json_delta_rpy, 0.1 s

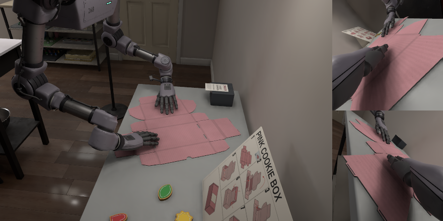R 254 -135 762, 12 21 -97, 48 84 24, 31, tips 55 104 75, 30 144 96, 5 156 98, -20 146 96, -44 123 85. L 261 207 764, 11 -22 -97, -35 90 -25, 30, tips 55 -104 75, 30 -143 97, 5 -154 101, -20 -144 98, -44 -122 85. Base. Camera 610 -847 1506, -25 79 -56, 95 32 2

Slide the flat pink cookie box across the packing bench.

{"right": {"position": {"x": -11.2, "y": -0.4, "z": 0.0}, "rotation": {"roll": -0.1, "pitch": 0.0, "yaw": -2.0}, "grip": 0.17, "index": {"index_x": -0.1, "index_y": -0.6, "index_z": 1.3}, "ring": {"ring_x": 0.0, "ring_y": -0.8, "ring_z": 1.0}}, "left": {"position": {"x": 1.2, "y": -1.6, "z": -0.1}, "rotation": {"roll": -0.1, "pitch": -0.2, "yaw": -1.9}, "grip": 0.16, "middle": {"middle_x": 0.0, "middle_y": 1.1, "middle_z": 1.0}}}
